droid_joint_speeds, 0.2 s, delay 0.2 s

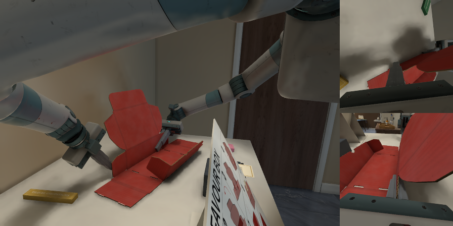R joints 48 34 -72 59 133 -65 80, 611 -128 19, -12 87 -47, 99 10 -6, 3. L joints 67 44 -100 90 110 -36 31, 604 139 45, 6 -64 -76, 7 -76 64, 0. Torso joints 814. Base. Camera 55 575 393, 55 -80 -23, -82 -57 2

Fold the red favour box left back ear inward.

[0.00, 0.00, 0.00, -0.01, 0.00, -0.01, -0.01, 1.00, 0.20, 0.09, -0.49, 0.66, -1.53, 0.62, 1.63, 1.00, 0.000, 0.000, 0.000, 0.00]
